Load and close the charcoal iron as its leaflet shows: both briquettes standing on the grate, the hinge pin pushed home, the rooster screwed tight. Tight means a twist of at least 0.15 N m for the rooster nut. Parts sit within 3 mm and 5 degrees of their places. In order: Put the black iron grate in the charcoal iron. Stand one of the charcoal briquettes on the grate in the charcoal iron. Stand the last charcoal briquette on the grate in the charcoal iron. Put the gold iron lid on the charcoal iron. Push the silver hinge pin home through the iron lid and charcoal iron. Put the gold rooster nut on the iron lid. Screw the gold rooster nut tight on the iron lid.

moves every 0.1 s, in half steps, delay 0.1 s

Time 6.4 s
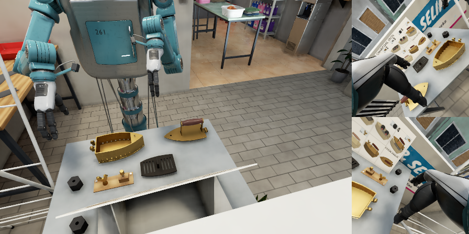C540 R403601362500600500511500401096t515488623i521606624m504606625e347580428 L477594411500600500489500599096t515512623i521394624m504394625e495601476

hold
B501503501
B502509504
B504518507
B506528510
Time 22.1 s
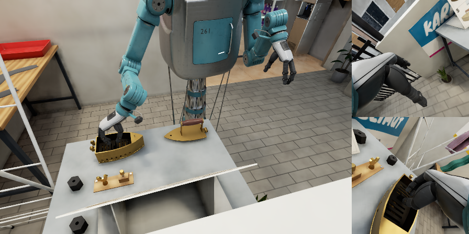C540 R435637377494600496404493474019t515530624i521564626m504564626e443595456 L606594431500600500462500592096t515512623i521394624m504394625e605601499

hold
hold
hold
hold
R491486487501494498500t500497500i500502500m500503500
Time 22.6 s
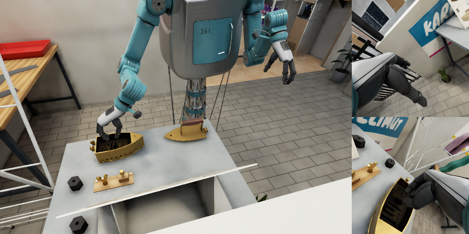C540 R435632377494600496404493474019t515530624i521564626m504564626e442595456 L606594431500600500462500592096t515512623i521394624m504394625e605601499

R480472468501488498500t500492500i500508500m500508500e476480477
R465474445503480499500t500487500i500513500m500513500
R454484426503476499500t500483500i500517500m500516500
R447496414504474497500t500485500i500514500m500514500
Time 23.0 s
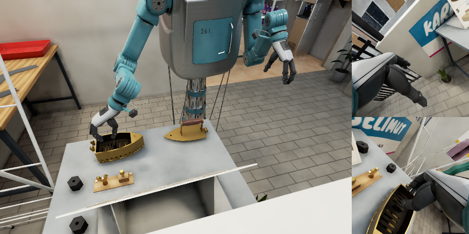C540 R431628371495600497406494466033t515523624i521571626m504571626e438591451 L606594432500600500462500592096t515512623i521394624m504394625e605601499

R446502411502472496500
R446512411502472496500
R445520413501472498500
R447532416501474498500
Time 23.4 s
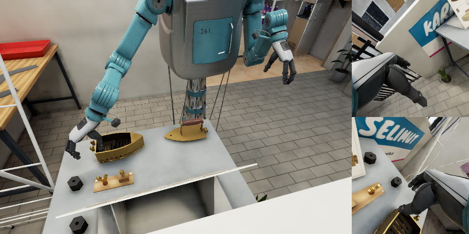C540 R420628353498600499414498449061t515509624i521585626m504585626e435585439 L606594432500600500462500592096t515512623i521394624m504394625e605601499

R455542424501474498500
R466548446499478497500
R480546468499482497500
R494530486
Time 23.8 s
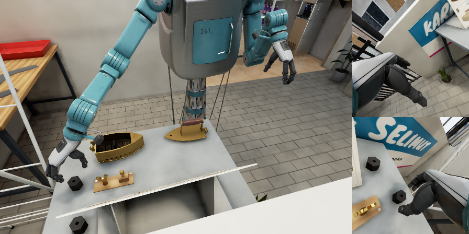C540 R410636338500600501425500434062t515508624i521585626m504585626e438578426 L606594431500600500462500592096t515512623i521394624m504394625e605601499

R500512496
hold
hold
R500508500t500506500i500496500m500495500
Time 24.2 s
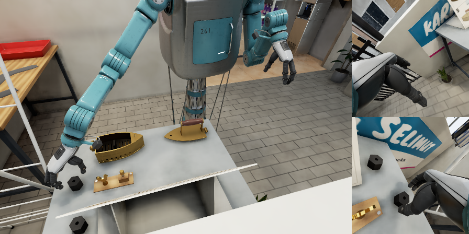C540 R410640336500600500427501431062t515508624i521585626m504585626e439577424 L606594431500600500462500592096t515512623i521394624m504394625e605601499

R500516500
R500522500t500506500i500496500m500495500
R500522500t500505500i500495500m500495500
R500520500i500495500m500494500
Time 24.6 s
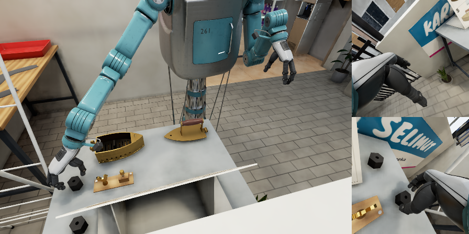C540 R410642336500600500427500431054t515513624i521582626m504581626e440577423 L606594431500600500462500592096t515512623i521394624m504394625e605601499

R500516500t500504500i500495500m500494500
R500510500t500504500i500494500m500494500
Rt500504500i500494500m500494500
Rt500504500i500494500m500494500
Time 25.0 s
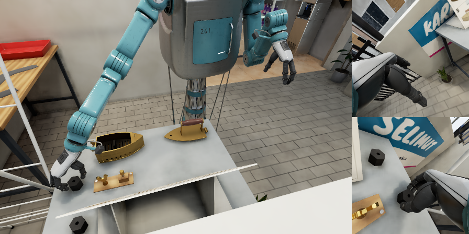C540 R409646336500600500427500431041t515518624i521575626m504573626e442577422 L606594431500600500462500592096t515512623i521394624m504394625e605601499

Rt500504500i500494500m500494500
Rt500499500i500494500m500500499
Rt500504499i500497499m500498499
Rt501509499i500496499m500498499
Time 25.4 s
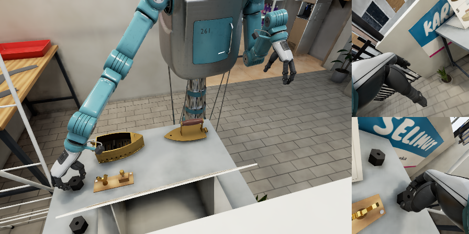C540 R409646336500600500427500431036t515519625i521569626m504569626e442577422 L606594431500600500462500592096t515512623i521394624m504394625e605601499

Rt501513498i500495498m501496499
hold
Rt501512498i500493498m500495499
hold
R501486503500496500500
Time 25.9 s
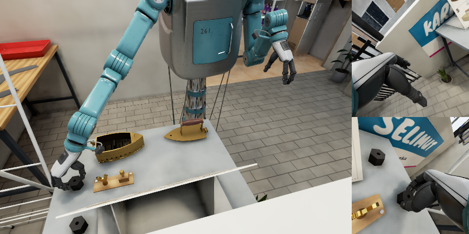C540 R409646336500600500427500431034t515520624i521569625m504569625e442577422 L606594432500600500462500592096t515512623i521394624m504394625e605601499

R502464505500492500500
R509442518500486500500
R521430539500480500500
R537432561500476500500
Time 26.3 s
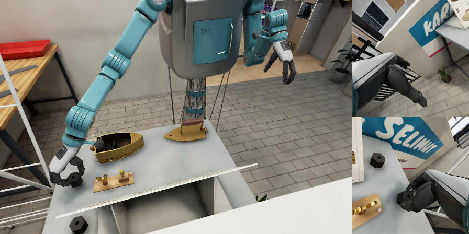C540 R410641337500600500430500429034t515520624i522569625m504569626e437578427 L606594431500600500462500592096t515512623i521394624m504394625e605601499

R548440575500474500500e437496592
R553454582501472498500
R559466585501472498500
R560476587503472499500
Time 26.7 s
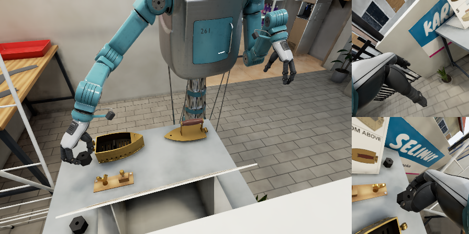C540 R419627352499600499446499416034t515520624i522569625m504569626e425578446 L606594431500600500462500592096t515512623i521394624m504394625e605601499

R564484587503474499500
R568494584501474498500
R570506579501474498500
R565516563501476498500
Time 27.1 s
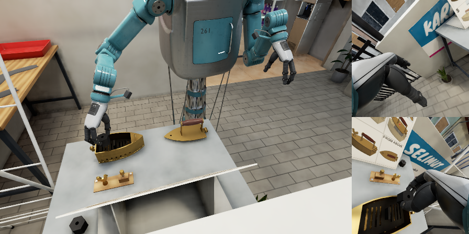C540 R433623369500600499463499407034t515520624i522569625m504569626e421579463 L606594432500600500462500592096t515512623i521394624m504394625e605601499

R553526542503482499500
R534524521502488501500
hold
R504504502
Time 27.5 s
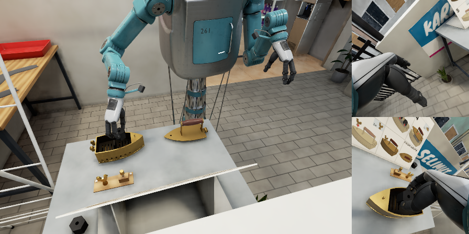C540 R443627379500600500475500403034t515520624i522569625m504569626e422580471 L606594432500600500462500592096t515512623i521394624m504394625e605601499

R500500500501500498500
R500500500
hold
R500502500
